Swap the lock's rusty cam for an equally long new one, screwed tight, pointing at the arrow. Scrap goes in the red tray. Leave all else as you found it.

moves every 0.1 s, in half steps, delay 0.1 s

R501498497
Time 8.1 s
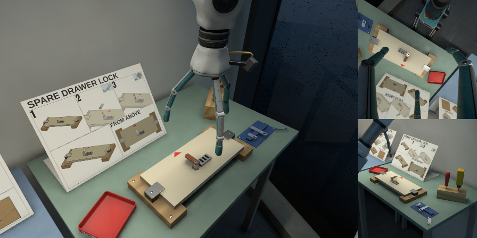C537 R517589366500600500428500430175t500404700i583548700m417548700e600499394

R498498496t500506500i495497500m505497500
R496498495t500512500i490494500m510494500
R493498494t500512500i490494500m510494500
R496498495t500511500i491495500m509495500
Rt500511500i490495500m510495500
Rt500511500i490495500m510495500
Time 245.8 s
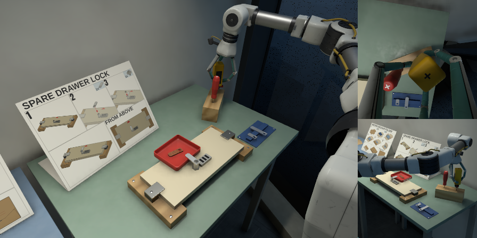C537 R549623490491599511593504537047t500483694i544501698m508528690e634557442

hold
Rt500528490i429484474m515458487
hold
hold
Rt500527490i430486474m513459487
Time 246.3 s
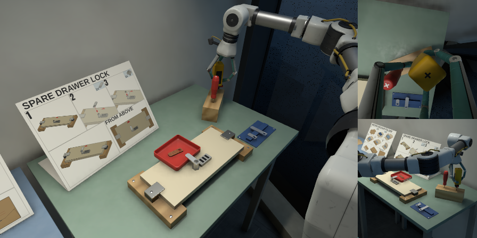C537 R549623490491599511593504537048t500484694i545500698m509528689e634557442

hold
Ri430486475m512459488
Ri431486475
hold
hold
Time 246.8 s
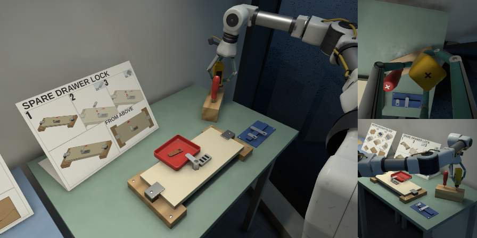C537 R549623490491599511593504537048t500484694i545500698m509529689e634557442

hold
hold
hold
hold
hold
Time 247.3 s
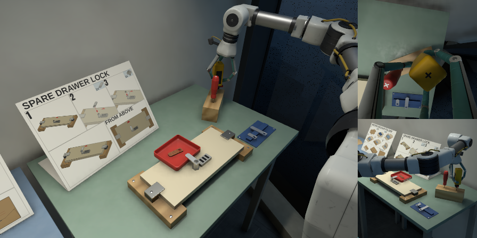C537 R549623490491599511593504537048t500484693i545500698m510529689e634557442

hold
hold
hold
hold
hold
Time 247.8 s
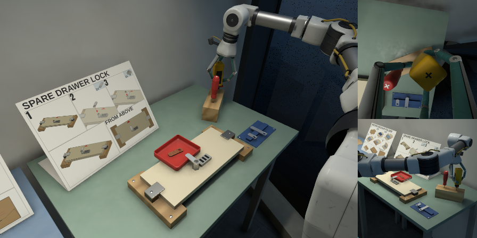C537 R549623490491599511593504537048t500484693i545500698m510529689e634557442

R503526503e489500505
R504518505e494496501
R507508506
R507500506
R508494503
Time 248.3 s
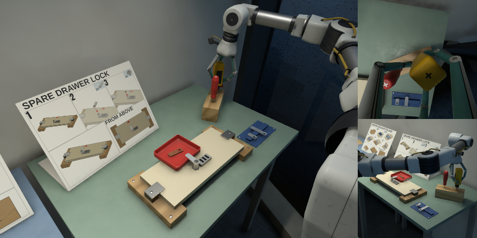C537 R549623491492599510593504537047t500482694i544500698m508527690e634556442

R507490501t500528490i433486476m514462487
R505490498i435485477m516464486
Rt500529489i437485478m518466486
Ri440484479m520468485
hold
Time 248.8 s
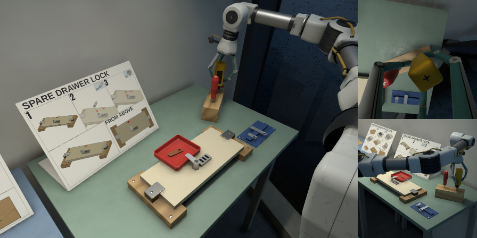C537 R550622492493599508593503537045t500480696i542503699m503524693e634556442

Rt500528489i441483479m520470485
Ri442482479
Rt500528490i442482480m520471485
R501498497t500514496i470489494m512487494
Rt500500499i499500500m500500501
Rt500499500i500501500m499500500
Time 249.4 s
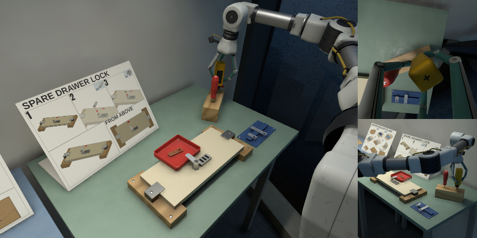C537 R550622491493599508593503537047t500480696i543502699m504525693e634555442

Rt500498500i500501500m498500500
Rt500499500i500501499m498500499
Rt500498500i501501500m498500500
Rt500489502i503508500m481500503
Rt500480503i504516500m470501505
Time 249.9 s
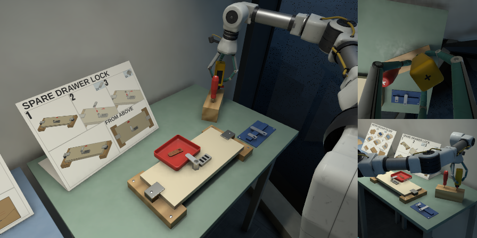C537 R551622491493599508593503537052t500476696i546505699m500526693e634555442

Rt500484503i499517501m471500505
Ri496511500m481497502
Ri494504500m491496501
Ri494500500m495496501
R499498498i495499500
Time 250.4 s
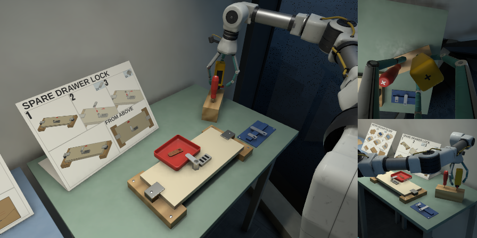C537 R551622491493599509593503537076t500458699i543523699m465523699e634555442

R497496499499500498500i495499500
R498496501498500496500i496499500
R497494503496500495500
R498494505494500496500
R497492508494500496500
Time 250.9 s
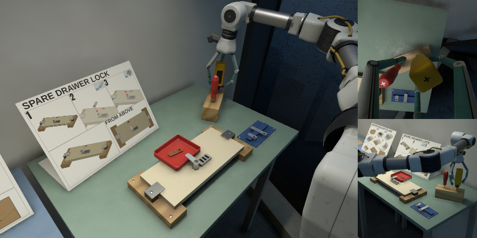C537 R550621492495600507593502537072t500458699i537522700m464521700e632555443

R497492508494500496500
R497492508494500496500
R497492508494500496500
R497492508493500494500
hold
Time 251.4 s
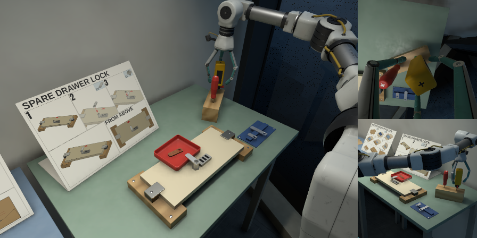C537 R550620494498600501593501537072t500458699i537522700m464521700e626554444

hold
hold
R501496497
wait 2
R501470497
R501440497
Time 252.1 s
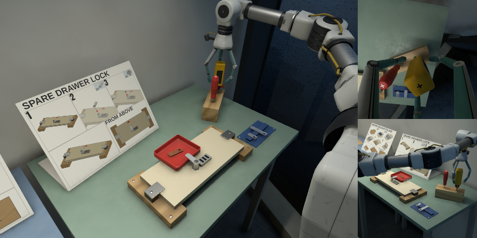C537 R550620495500600500593500537072t500458699i537522700m464521700e624554444

R499400498
R498380496
R497376493
R493390485500502500500t500503500i498498500m503498500
R484422470499510498500t500508500i493496500m507495500e476466491
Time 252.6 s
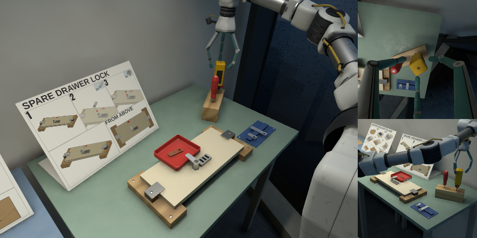C537 R549600495499600500593501537072t500458699i537522700m464521700e620547442

R468450448499518498500t500512500i490494500m511494500e483474492
R449478420501528497500t500512500i489494500m511494500e490482493
R433496394502538499500t500512500i489494500m511494500
R424508378500544500500t500512500i489494500m511493500
R419514372498546501500t500504499i495497498m506496498
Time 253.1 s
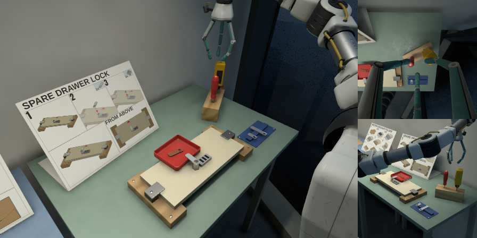C537 R542590483500600501598500522042t500473700i524514700m477514700e617540441

R419522372498546501500t500518494i477487491m523486491
R419530372498548501500t500503500i497498500m502499500e462492499
R422538375498548501500t500510498i488493497m512493497
R422542375498548501500t500520492i476486489m524487488
R425548376498548501500t500496501i505503502m494504502
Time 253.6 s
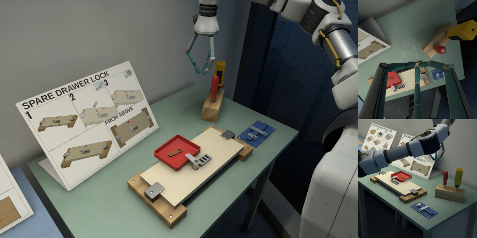C537 R524596455500600501599500486010t500486698i510506697m491505697e610538440

R424550378498548501500t500490504
R424550378498548501500e426496491
R423548377500546500500i505503502
R425548380500546500500
R429548385501544502500
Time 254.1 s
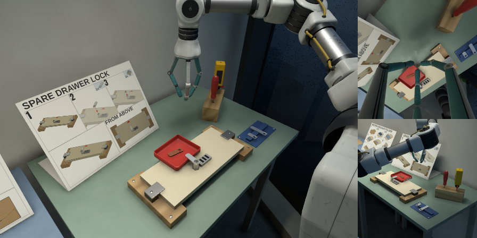C537 R507607428501600500588500452021t500483699i514508699m486508699e595537438

R440550404499538503500
R453550424499530503500
R468558448498520501500e457516493
R481566467498512501500
R491562480
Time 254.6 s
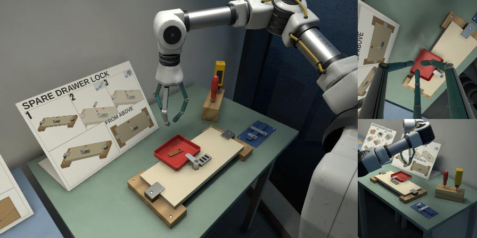C537 R494619408500600500572500430021t500483699i515509700m486509699e579538434

R498548490
R500528496
hold
hold
hold
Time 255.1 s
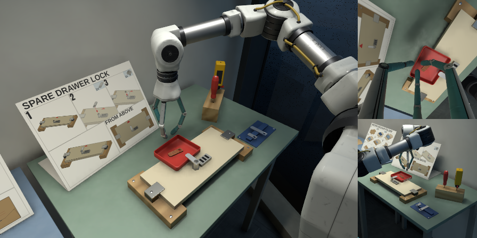C537 R493629406500600500570500429021t500483699i515509700m486509699e576541435

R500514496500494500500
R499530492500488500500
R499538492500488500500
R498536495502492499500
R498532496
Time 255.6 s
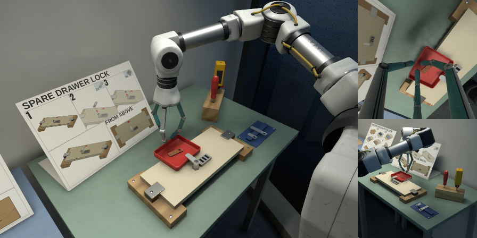C537 R493634406500600500574500433021t500483699i515509700m486509699e575544435

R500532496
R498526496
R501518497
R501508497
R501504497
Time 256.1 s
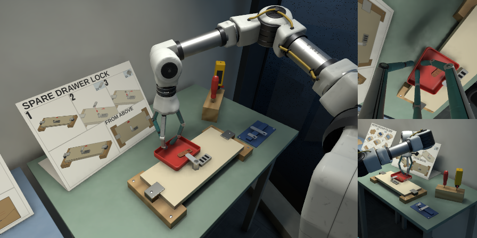C537 R493640406500600500575500433021t500483699i515509700m486509699e574547436

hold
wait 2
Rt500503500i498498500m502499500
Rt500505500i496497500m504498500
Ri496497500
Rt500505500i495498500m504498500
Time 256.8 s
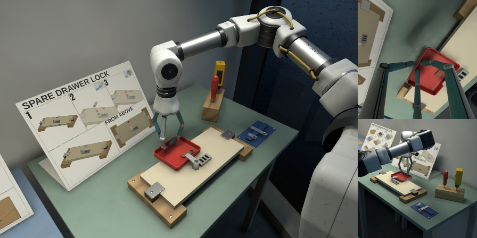C537 R493641406500600500575500433017t500486699i513507700m487508699e574547436

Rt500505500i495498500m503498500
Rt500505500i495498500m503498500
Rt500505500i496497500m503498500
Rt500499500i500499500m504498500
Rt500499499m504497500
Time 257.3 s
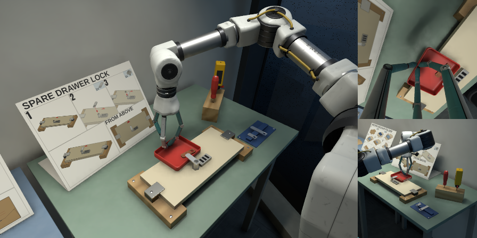C537 R493641406500600500575500433005t500491700i507505700m492505699e574547436

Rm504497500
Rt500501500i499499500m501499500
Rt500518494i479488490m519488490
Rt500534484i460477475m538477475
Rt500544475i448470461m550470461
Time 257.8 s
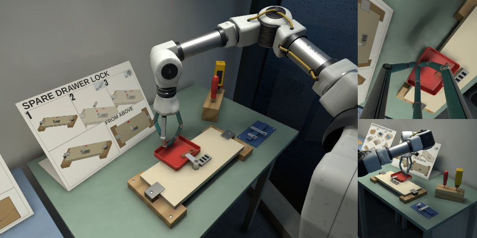C537 R493641406500600500575500433001t500491699i506503699m496503699e574547436

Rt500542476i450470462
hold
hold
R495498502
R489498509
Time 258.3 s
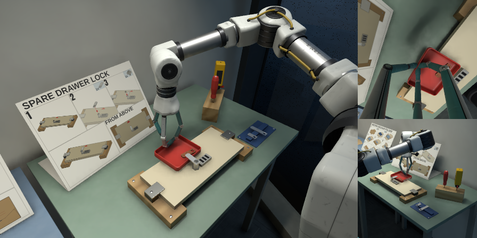C537 R493641406500600500575500433000t500495698i504504698m497504698e574547436

R484498514
R483498516
R482496514
R482496514
R487488510
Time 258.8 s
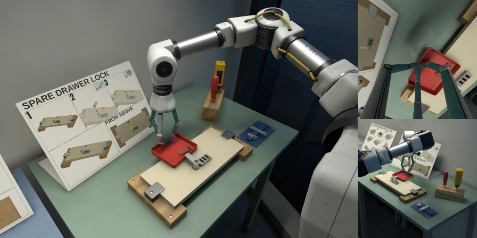C537 R489641409501600500575500433000t500495697i504504698m497504698e572548436

R492480506
R496470502
R497466499
R499466498t500539478e505486498
R499472498e503486497
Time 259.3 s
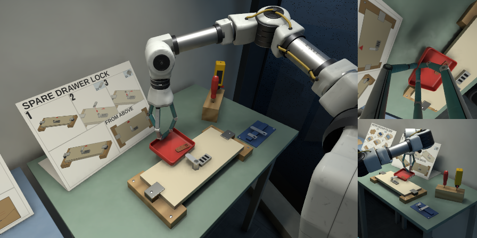C537 R488636411500600500575500433000t500495697i504504698m497504698e572547435

R501482497
R500490496
Rt500538479
hold
hold
R499488498
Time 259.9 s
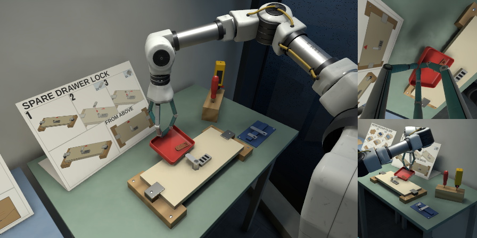C537 R488633411500600500575500433000t500496696i504504699m498505698e572545434

R498478496
R498472496
R500472496
R500472496
R498472496
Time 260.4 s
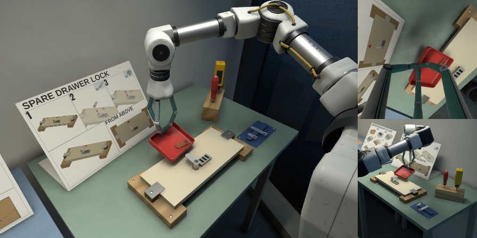C537 R488629410500600500575500433000t500496696i504505699m498505698e572543434

R498474496
R498478496
R501484497
hold
hold
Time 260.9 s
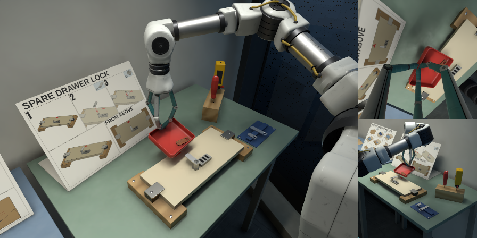C537 R488625410500600500575500433000t500496696i504505699m498505698e573541433

hold
R487498482500498500500
R476498465500494500500
R460496445500492500500
R451496434500490500500
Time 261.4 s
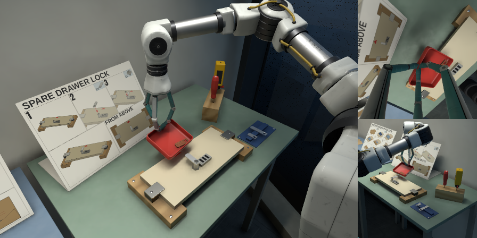C537 R485624407500600500576500435000t500496696i504505699m498505698e571541432

R445496426500490500500
R444496422500488500500e434502459
R443496420500488500500e433500458
R442496419500488500500e432502451
R442496419501488502500
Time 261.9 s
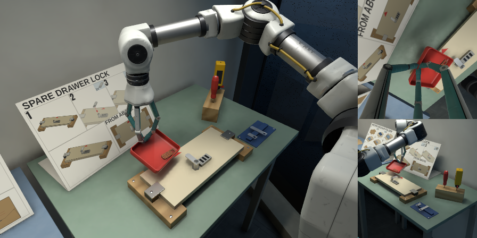C537 R473624391501600500581500442000t500496696i504505699m498505698e557541424

R443496420499488503500
R443494420498488501500
R445496420500488500500
R443498420500488500500
R443498420501488502500
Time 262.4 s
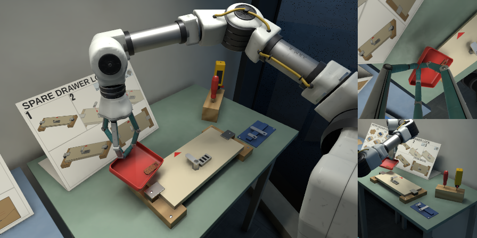C537 R460624374500600500586500450000t500496696i504505699m498505698e542542412

R444496422501488502500
R444496422500488500500
R448498427500490500500
R454500435500490500500
R464506448501492502500
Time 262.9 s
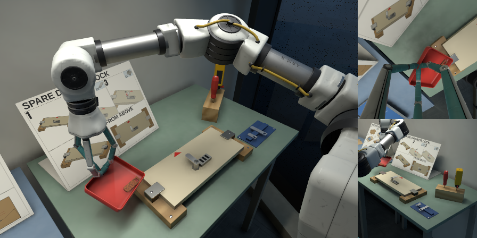C537 R448624357501600500590500457000t500496696i504505699m498505698e529546396

R473512459501494502500
R480526470
R487538480498498501500
R494550487498498501500
R498556495
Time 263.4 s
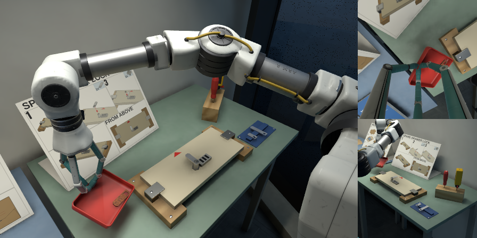C537 R442629349500600500592500461000t500496696i504505699m498505698e524550387

R501556497
R501552497
R503544497
R502534499
R502528499
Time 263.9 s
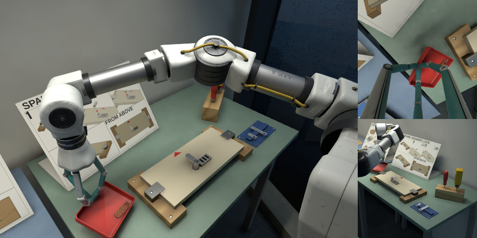C537 R442641349500600500592500461000t500496696i504505699m498505698e522557388

R502524499
R502524499
R504524498
R503526497
R501524497e494512492
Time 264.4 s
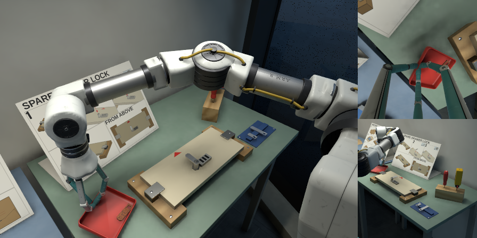C537 R442647349500600500592500461000t500496696i504504698m498505698e522560388

R501524497
R502520499
R502516499
hold
hold
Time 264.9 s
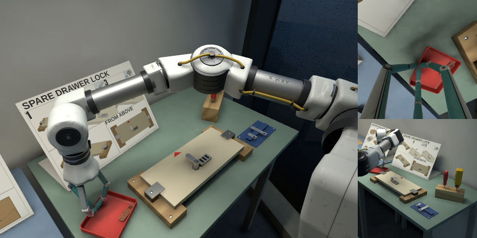C537 R442652349500600499592500461000t500495697i504504698m498505698e521562387

hold
hold
hold
R503498501
hold
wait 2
